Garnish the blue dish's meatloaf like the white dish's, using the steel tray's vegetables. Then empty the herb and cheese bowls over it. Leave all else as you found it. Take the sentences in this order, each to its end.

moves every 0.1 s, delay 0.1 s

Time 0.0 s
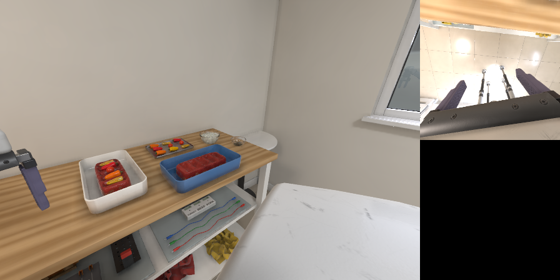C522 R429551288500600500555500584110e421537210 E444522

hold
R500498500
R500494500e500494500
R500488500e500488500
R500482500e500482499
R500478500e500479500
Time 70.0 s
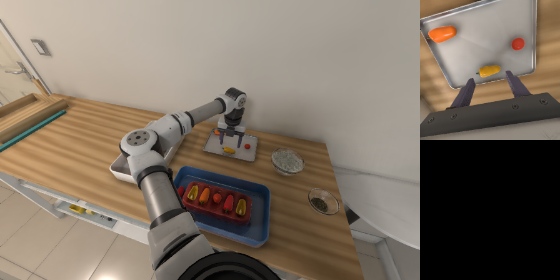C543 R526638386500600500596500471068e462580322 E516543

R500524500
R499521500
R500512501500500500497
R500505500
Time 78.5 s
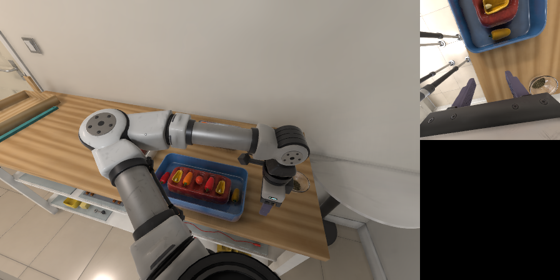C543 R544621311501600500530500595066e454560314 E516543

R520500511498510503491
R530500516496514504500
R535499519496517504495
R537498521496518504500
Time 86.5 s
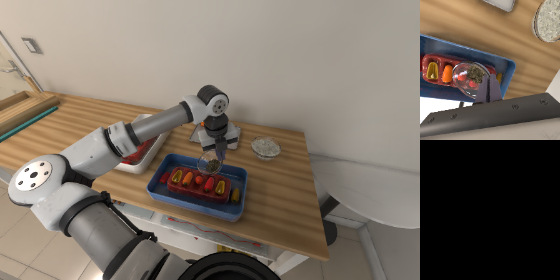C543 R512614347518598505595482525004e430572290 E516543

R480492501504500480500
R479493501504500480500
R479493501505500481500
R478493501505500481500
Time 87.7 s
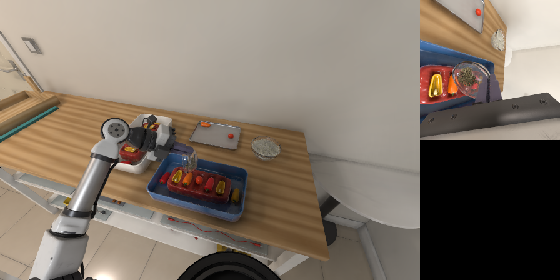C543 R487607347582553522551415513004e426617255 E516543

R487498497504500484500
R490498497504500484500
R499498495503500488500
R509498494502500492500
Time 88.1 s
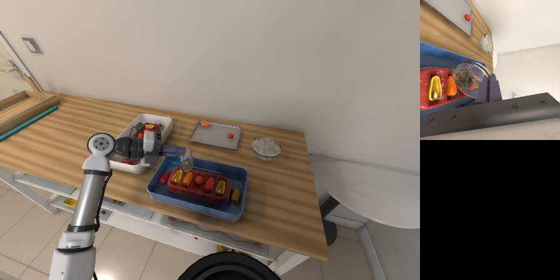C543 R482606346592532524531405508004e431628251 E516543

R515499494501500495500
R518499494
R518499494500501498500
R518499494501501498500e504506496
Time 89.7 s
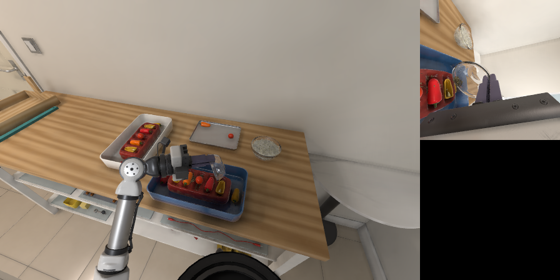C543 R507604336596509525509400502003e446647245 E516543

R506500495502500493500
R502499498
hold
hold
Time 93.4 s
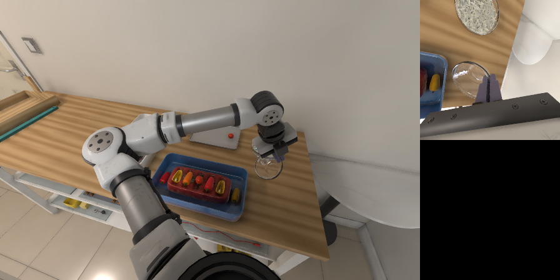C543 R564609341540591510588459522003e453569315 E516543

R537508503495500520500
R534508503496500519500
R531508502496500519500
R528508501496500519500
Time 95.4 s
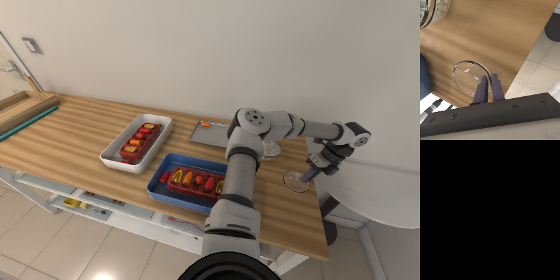C543 R597644343468594491591534523017e528571333 E516543

hold
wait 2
R504489501
R508477502
R511465502
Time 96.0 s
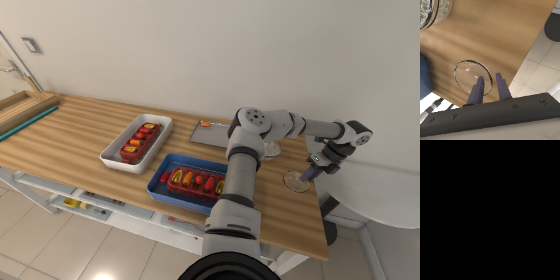C543 R597641344468594491591534523026e529570332 E516543

R510461502501501500500
R505455507501503500500
R498455514500506500500
R491468526500511499500
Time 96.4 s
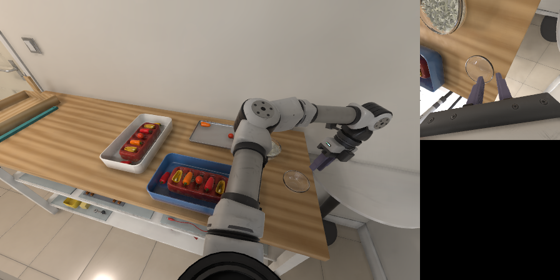C543 R600625346468594493592533521026e532563331 E516543

R485485537500517499500
R482498544500520499500
R482500545500520500500
R482501544500520500500
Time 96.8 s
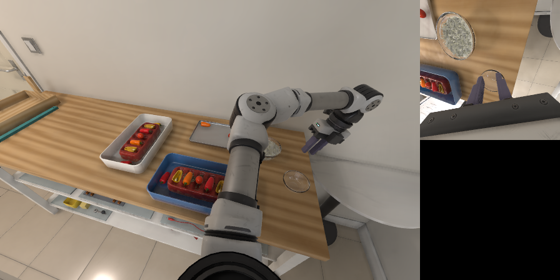C543 R595619360468595500595532499026e528559330 E516543

R482501542501520499500
R483508535501516499500
R485513524501511500500
R490513513500505500500
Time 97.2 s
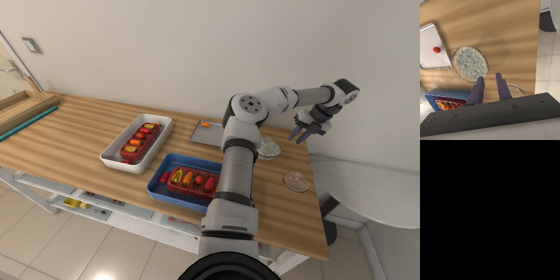C543 R587620376470595508592531477026e525560332 E516543

R495508505
R499504501
hold
R500501499
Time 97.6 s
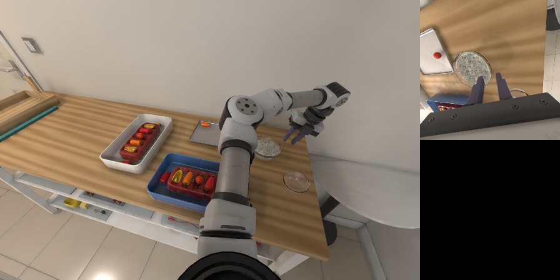C543 R585624378470595509591531474026e522562332 E516543

hold
hold
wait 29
R496510500
R493521500
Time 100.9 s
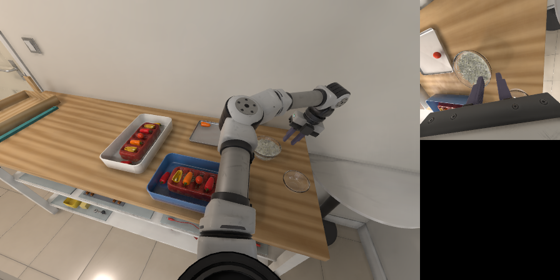C543 R585624378470595509591531474026e522562332 E516543

R491527501
R492524501
R493521501
R494518501
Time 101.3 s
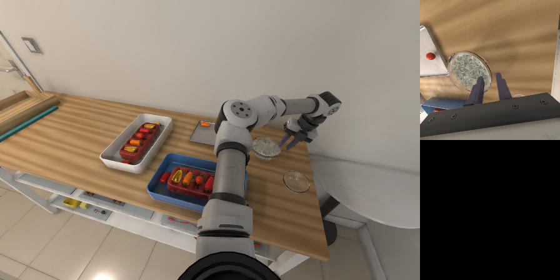C543 R582633378470595509591531474026e519566334 E516543

R497511501
R499504501
hold
R500500500500500500474
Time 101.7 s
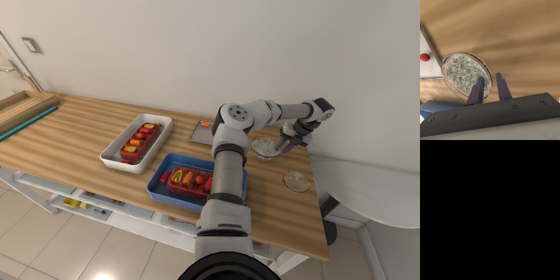C543 R581637378470595509591531474026e518568334 E516543

hold
hold
hold
hold
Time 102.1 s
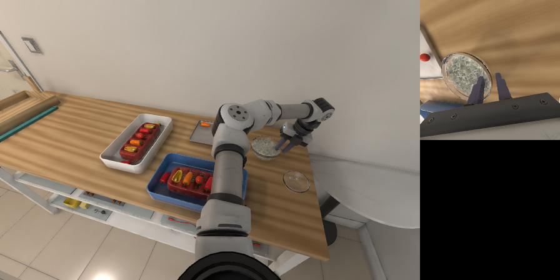C543 R581638378470595509591531474025e518568334 E516543

hold
hold
hold
hold
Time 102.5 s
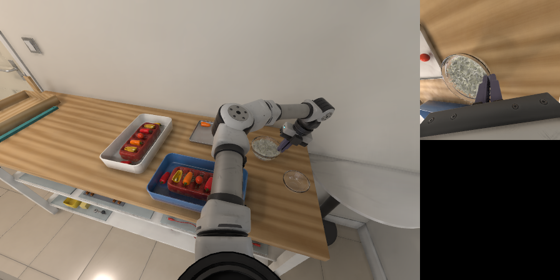C543 R581638378470595509591531474004e518568334 E516543

hold
hold
R500496500
R501492500
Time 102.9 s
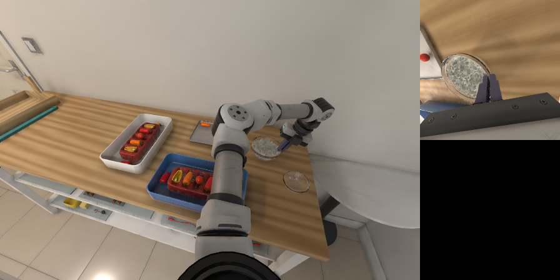C543 R581638378470595509591531474004e518568334 E516543

R500483500
R500474500
R500464500
R500459499
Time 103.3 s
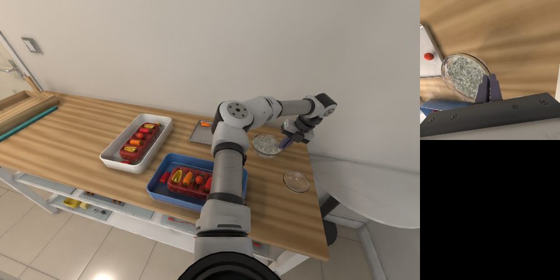C543 R581632378470595508592531474004e518566334 E516543

R495457496
R489459491500500499500
R479468484499500497500
R471478476498500495500
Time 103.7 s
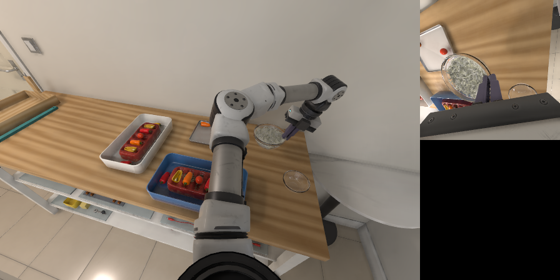C543 R579616377471595508592530474004e515557332 E516543

R464489471498500494500e445485492
R462494468498500493500
R461496468497500493500
R461496468497500493500
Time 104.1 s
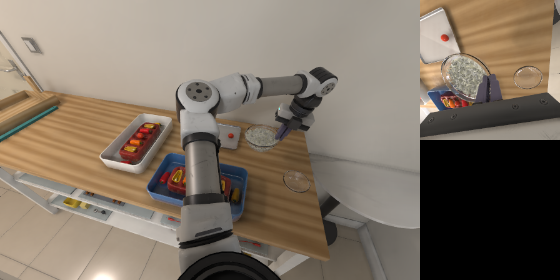C543 R566610366481598507594521474004e494551329 E516543

R461497468497500493500
R461497467498499493500
R462497468498500493500
R462497468497500493500
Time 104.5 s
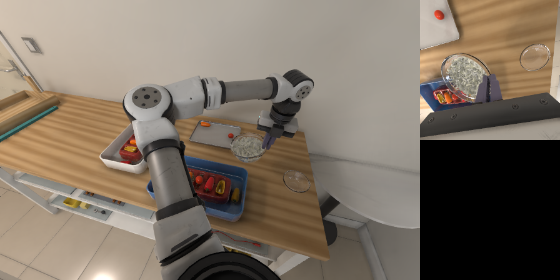C543 R551609353492600503596509473004e471551321 E516543

R462497468497500493500
R462496468497500493500
R462496469498500493500
R464496471498500493500
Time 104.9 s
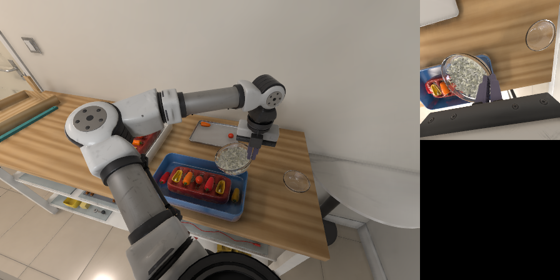C543 R536608341502600500596498473004e450555309 E516543

R471497476498500495500
R480498482498500496500
R490499491
R496499497
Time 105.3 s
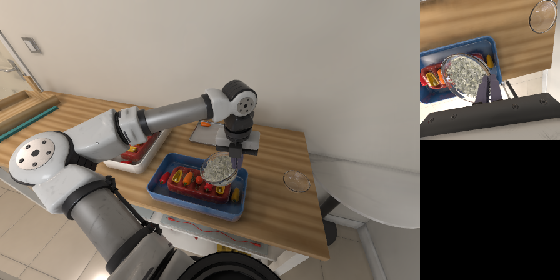C543 R524607331510599498596489473004e437560295 E516543

hold
hold
hold
hold
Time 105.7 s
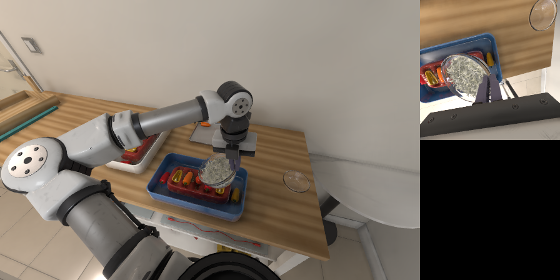C543 R523607330511599497596488474004e435561294 E516543

hold
R492496502499500494500e490509488
R484493505497500488500e481522478
R477491507495500483500e477534472
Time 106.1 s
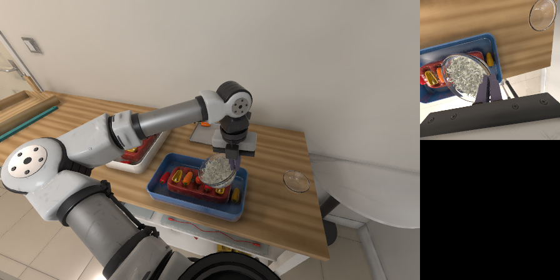C543 R522606330514599497595486473004e434562293 E516543

R476490507495500482500e481535473
R476490507495500482500e484535474
R476490507495500482500e488534478
R474491508494501482500e492533482
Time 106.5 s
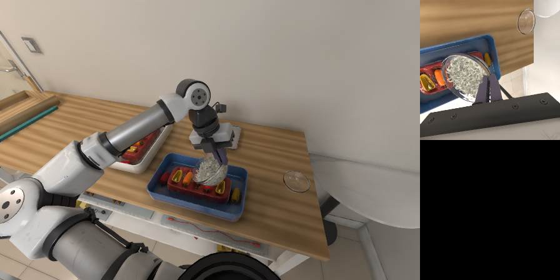C543 R513603333538592490589461475004e426576282 E516543

R473491508495500481500e494532482
R471492509495500481500e496529484
R470491509495500482500
R471491509495500482500
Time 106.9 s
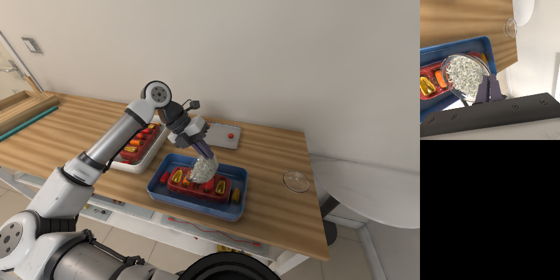C543 R502600336561577483575437479004e423590274 E516543

R473493508495500482500
R475495507495500482500
R477496506495500483500
R479496506495500484500
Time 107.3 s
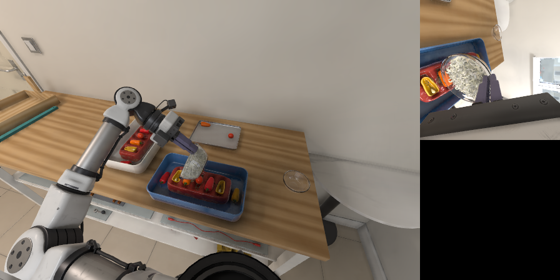C543 R491597339578558478556419484004e424600272 E516543

R481496506495500484500e504515500
R482497505496500484500e505516500
R484498505496500485500e505515501
R492498502496500487500e505514501
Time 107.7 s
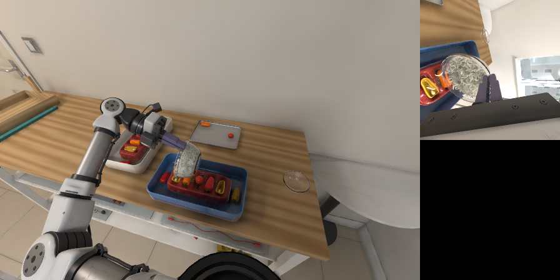C543 R483596341589538475536407490004e426607272 E516543

R501498500496500489500
R508498498498500492500
R511498497498500494500
R512498496499500495500
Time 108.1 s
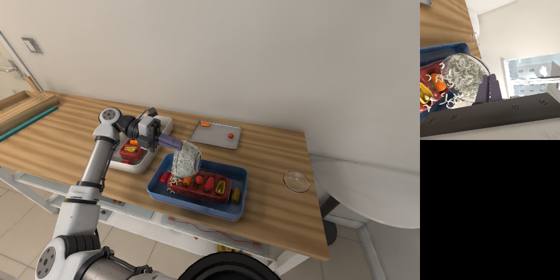C543 R482596342594523474522403494004e428613272 E516543

R513499495499500496500
R513499496499500496500
R513498496499500496500
R512498496499500496500e502506497
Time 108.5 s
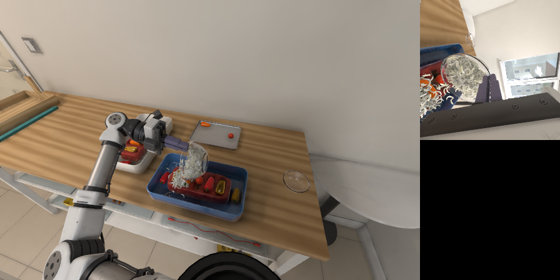C543 R487596340595517474517402495004e429617271 E516543

R512499496499500496500
R512499496499500496500
R513498496499500496500
R512498496499500497500
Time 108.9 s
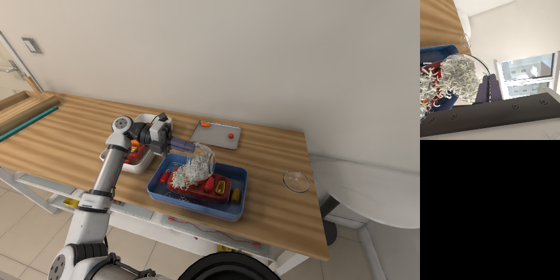C543 R492596339596512473512401496004e430620270 E516543

R512498496499500497500
R512499497498500496500
R513499497498501496500
R513499497499501496500e503507499
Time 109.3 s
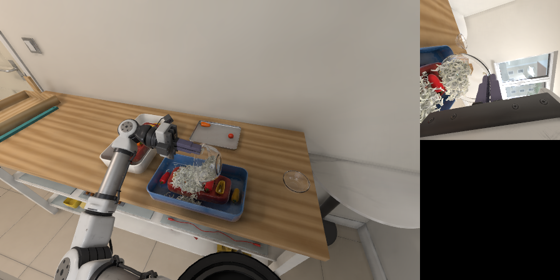C543 R496595337596509473508400497004e432623269 E516543

R513498496499500495500e503507497
R512498496498499493500e505511496
R511498496498500492500e508515497
R511500497497500491500
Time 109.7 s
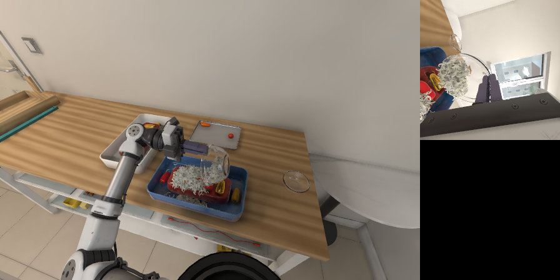C543 R502595336596501473501400500004e434626268 E516543

R510500497497500490500
R506500498498500492500
R502499499
hold
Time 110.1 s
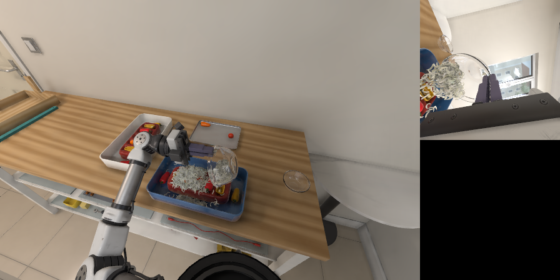C543 R506595335596489473489401503004e438633267 E516543

hold
hold
hold
hold
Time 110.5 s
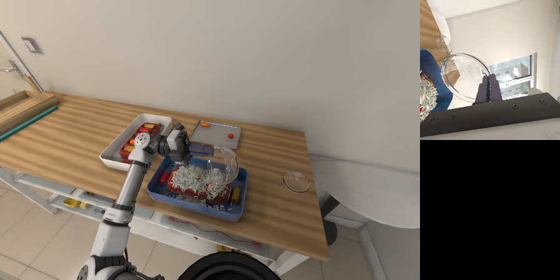C543 R506595335596488473489401503004e438633267 E516543

hold
hold
hold
hold
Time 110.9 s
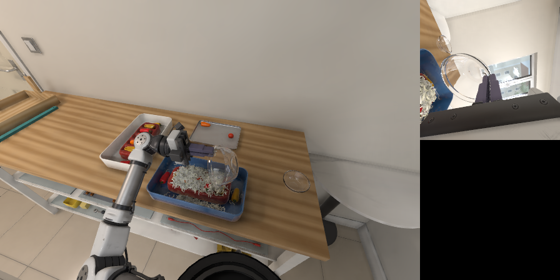C543 R506595335596488473489401503004e438633267 E516543

hold
hold
hold
hold
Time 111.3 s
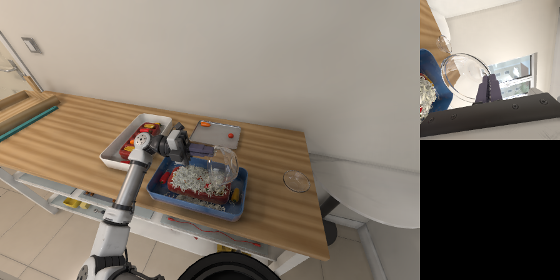C543 R506595335596488473489401503004e438633267 E516543

hold
R508498497502500507500
R516496495504500514500
R521494494505500518500
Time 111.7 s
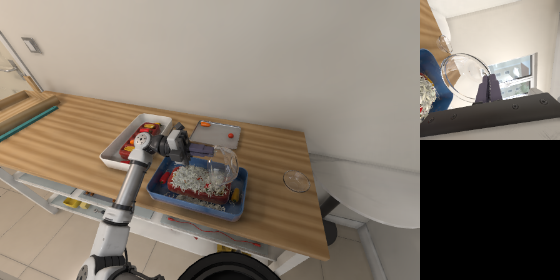C543 R507595335596491473492400502004e437632267 E516543

R521494494505500518500e484466510
R521495495505500519500
R522495496505500519500
R524497500505500518500
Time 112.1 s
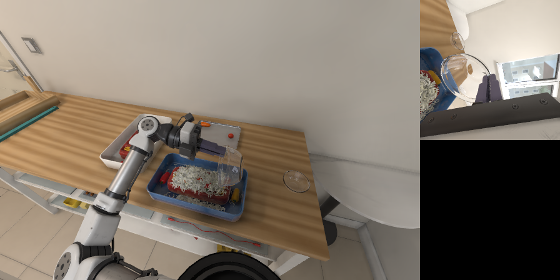C543 R515593332594519473518402495004e431619271 E516543

R526499504506500518500
R529501509506500518500
R531503513505500519500e503454533
R533504516505500519500e508450536
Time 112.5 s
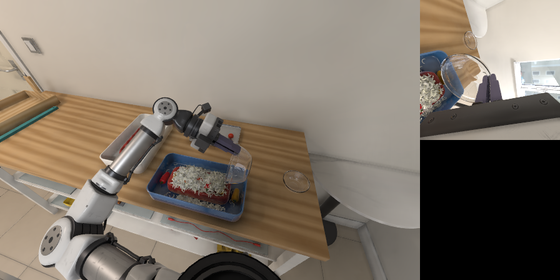C543 R526592334586545476543411487004e429604281 E516543

R533505518505499519500
R534505519506499518500
R533506520506500518500
R532507521506500519500
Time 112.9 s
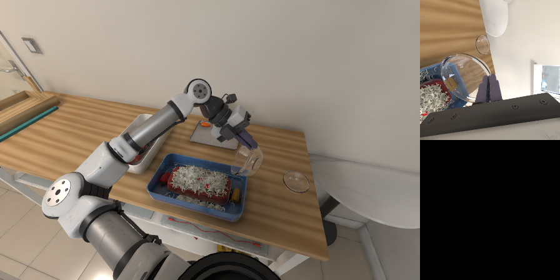C543 R539594341571568480565426482004e434584296 E516543

R532508522505500519500
R532508524505499519500
R531509525506499519500
R530509525506500519500
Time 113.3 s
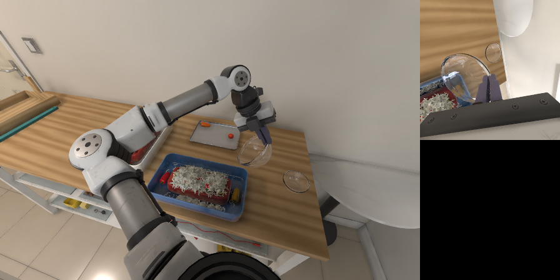C543 R552597350550585485582448477004e449568311 E516543

R530509525506500519500e555466526
R529509525506500519500
R526510524506500519500
R522511523506500519500
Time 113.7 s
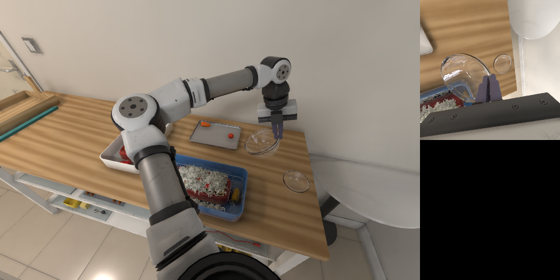C543 R563600359529595491592470474004e470554322 E516543

R519512522506500519500e555499517
R518513521506500519500e555504515
R517515521506500519500e556504512
R517516521506500520500
